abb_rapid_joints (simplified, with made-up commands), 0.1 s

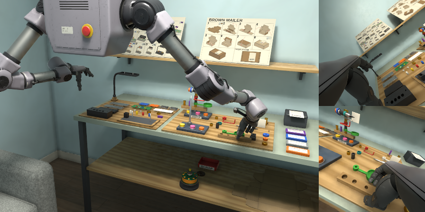R joints 10 40 58 77 -49 -33, 457 -542 821, 0 30 -96, 100 0 0, 36, tips 15 22 124, 23 73 125, 5 73 125, -11 40 66, -27 38 60. L joints -44 21 136 -17 -27 34, 339 310 1030, 50 0 -86, -86 0 -50, 96, tips 15 12 123, 26 -105 124, 5 -106 125, -16 -106 122, -40 -102 103. Torso joints 651. Base. Camera -890 -669 1377, 88 37 -30, 40 -92 2
T_ROB_R: MoveAbsJ [9.6,40.4,57.7,77.1,-48.8,-33.1], v10, fine, tool0;
T_ROB_R: g_MoveTo 36.1;
T_ROB_R: Set_thumb [15.0,21.5,124.4];
T_ROB_R: Set_index [22.8,72.6,125.4];
T_ROB_R: Set_middle [5.0,72.7,125.1];
T_ROB_R: Set_ring [-11.3,40.1,65.7];
T_ROB_R: Set_little [-27.0,37.6,59.5];
T_ROB_L: MoveAbsJ [-44.3,20.6,136.5,-16.6,-27.2,33.9], v10, fine, tool0;
T_ROB_L: g_MoveTo 96.0;
T_ROB_L: Set_thumb [15.1,12.0,123.1];
T_ROB_L: Set_index [25.9,-105.5,124.4];
T_ROB_L: Set_middle [5.0,-106.2,125.3];
T_ROB_L: Set_ring [-16.1,-106.3,121.7];
T_ROB_L: Set_little [-39.7,-102.1,103.2];
Set_torso [651.1];
Set_base [0.0,0.0,0.0];

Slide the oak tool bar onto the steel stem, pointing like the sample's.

T_ROB_R: MoveAbsJ [10.7,39.8,55.3,77.4,-48.6,-35.1], v100, fine, tool0;
T_ROB_R: g_MoveTo 35.9;
T_ROB_R: Set_thumb [15.1,21.4,124.3];
T_ROB_R: Set_index [22.6,72.6,125.4];
T_ROB_R: Set_ring [-11.6,40.7,65.0];
T_ROB_R: Set_little [-27.3,37.6,59.6];
T_ROB_L: MoveAbsJ [-44.3,20.6,136.5,-16.5,-27.2,33.9], v10, fine, tool0;
T_ROB_L: Set_thumb [15.0,12.0,123.1];
T_ROB_L: Set_little [-39.7,-102.0,103.2];
